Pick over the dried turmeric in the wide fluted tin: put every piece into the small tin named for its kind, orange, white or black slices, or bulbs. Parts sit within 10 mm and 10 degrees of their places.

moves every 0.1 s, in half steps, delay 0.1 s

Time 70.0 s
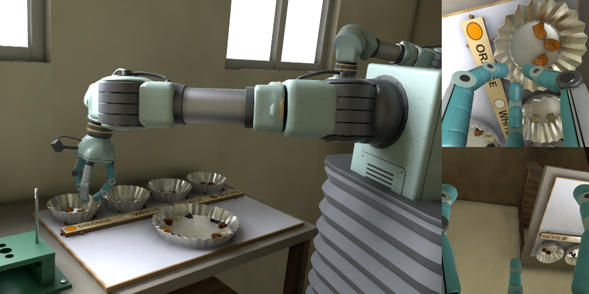C515 R586554547500600499405500468142t500418647i571541647m429541647e655506552 L433599495488599493415493552021t500518647i516491647m484491646e461531430

L635502474501508491500
L635504474501508491500
L633504473501508491500
L633504473501508491500
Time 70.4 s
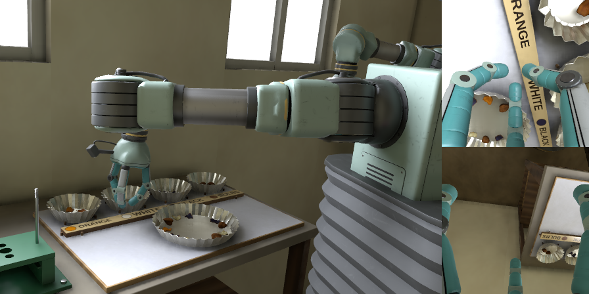C515 R586554547500600499405500468142t500418647i571541647m429541647e654506552 L453599491491599494417496556021t500518647i516491647m484491646e461531424

L633502473501508491500
L633502473501508491500
L632502475501508491500e499504518
L630502476502508492500e498502527
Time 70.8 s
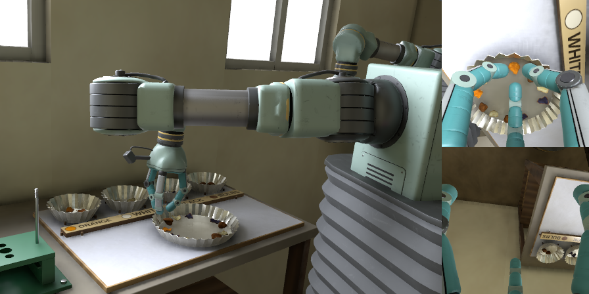C515 R586554547500600499405500468142t500418647i571541647m429541647e654506552 L476599487495600495420499559021t500518647i516491647m484491646e461532422

L622502476502508492500
L608502477502508492500
L587502481501508491500
L562502485501508491500
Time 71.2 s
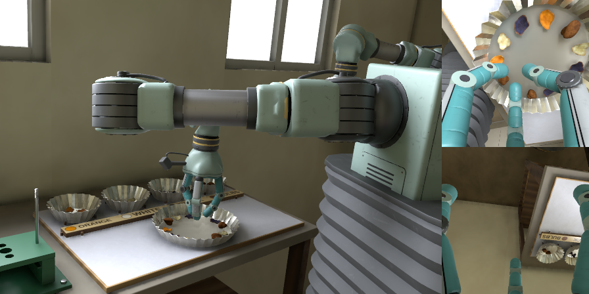C515 R586554547500600499405500468142t500418647i571541647m429541647e654506552 L498599484499600496423501563021t500518647i516491647m484491646e461532426

L540502491501506491500
L520502493501504494500
hold
hold
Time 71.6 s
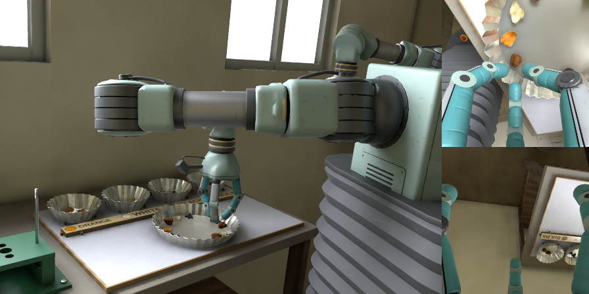C515 R586554547500600499405500468142t500418647i571541647m429541647e654506552 L506599482503600497425504566021t500518647i516491647m484491646e461534429

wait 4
L498504499
hold
hold
hold
L499522497t500502500i501499500m498499500
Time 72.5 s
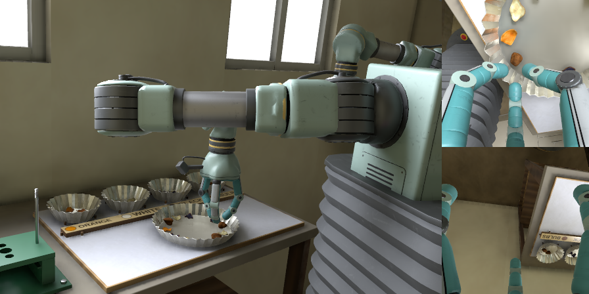C515 R586554547500600499405500468142t500418647i571541647m429541647e654506552 L507599482503600497425505566021t500518647i516491647m484491646e461534428

L499544497
L499562497
L499564497
L499552497
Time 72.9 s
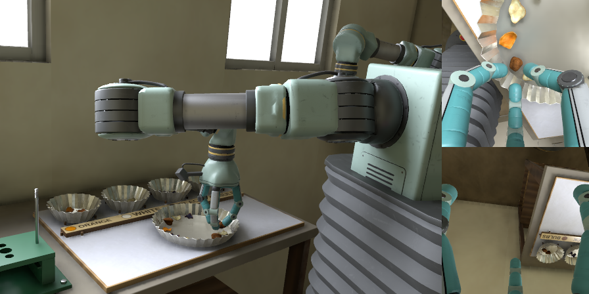C515 R586554547500600499405500468142t500418647i571541647m429541647e654506552 L507604482503600497425505566024t500520647i517490647m483490646e461536429

L499536497
L499520497
hold
hold
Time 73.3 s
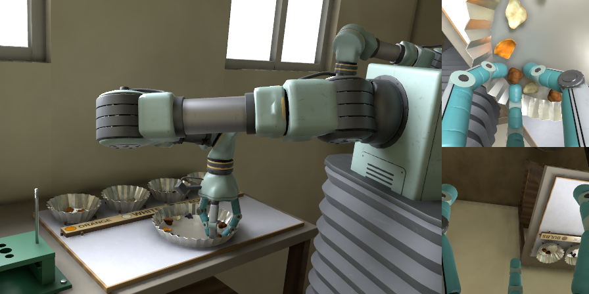C515 R586554547500600499405500468142t500418647i571541647m429541647e654506552 L507611482503600497425505566024t500520647i517490646m482490646e462539429

hold
Lt500495500i496503500m504502500
hold
Lt500495500i496503500m504503500
Lt500499499i498501499m502501499
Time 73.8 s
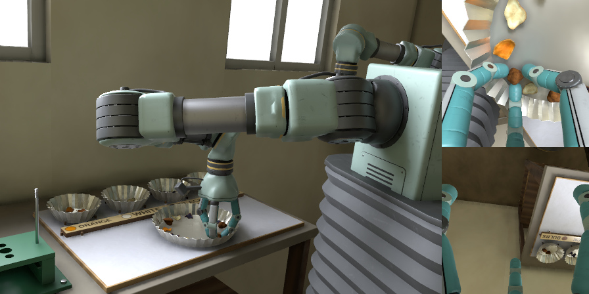C515 R586554547500600499405500468142t500418647i571541647m429541647e654506552 L507611482503600497425504566019t500517647i515491647m484491647e462539429

Lt500496498i494504497m506504497
Lt500494497i492505495m508505495
L499498497m507504496
L499486497
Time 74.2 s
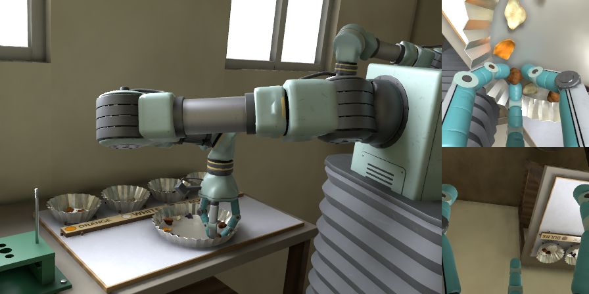C515 R586554547500600499405500468142t500418647i571541647m429541647e654506552 L507611482503600497425504566017t500517646i515492646m485492646e462539429

L499464506499500502500
L495442520500498504500
L493436549499496506500
L488448585499494506500
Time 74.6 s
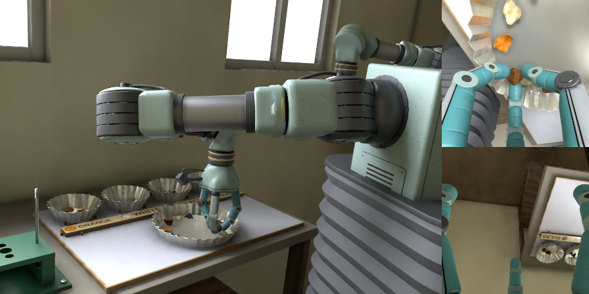C515 R586554547500600499405500468142t500418647i571541647m429541647e654506552 L506605484502600497425504566017t500517646i515492646m485492646e462537431

L483468613497494505500
L483486629497494505500
L481496632498494508500e529494625
L481500632499494509500
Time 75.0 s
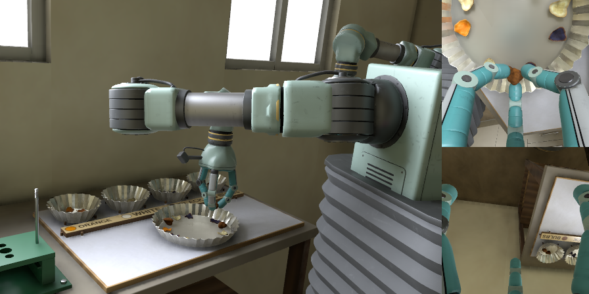C515 R586554547500600499405500468142t500418647i571541647m429541647e654506552 L504599503499600495423503563017t500517646i515492646m485492646e463536445

L481502632499494509500
L481502632500494507500
L481502632500494507500
L480502634499494509500
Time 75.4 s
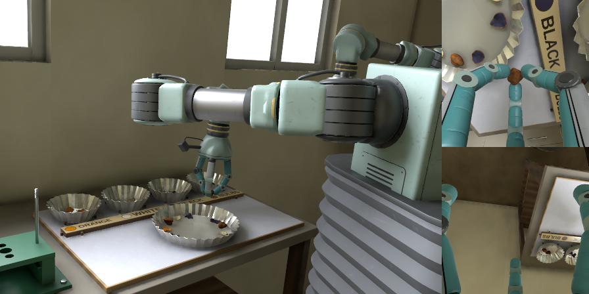C515 R586554547500600499405500468142t500418647i571541647m429541647e654506552 L500599526495600493420500560017t500517646i515492646m485492646e469535465

L480500634499496509500
L480500634499496509500
L481506628500494507500
L483516622500494507500
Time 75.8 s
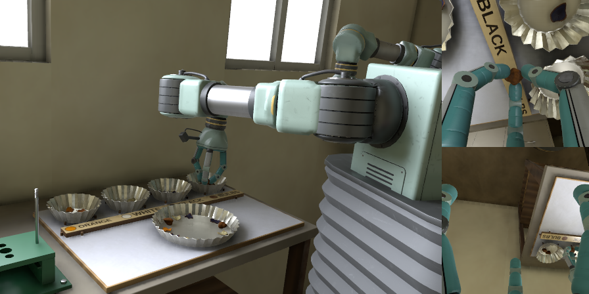C515 R586554547500600499405500468142t500418647i571541647m429541647e654506552 L497599549491599492419497558017t500517646i515492646m485492646e480534484

L485532605500494507500
L488550576499496509500
L492560546500496507500
L496556519
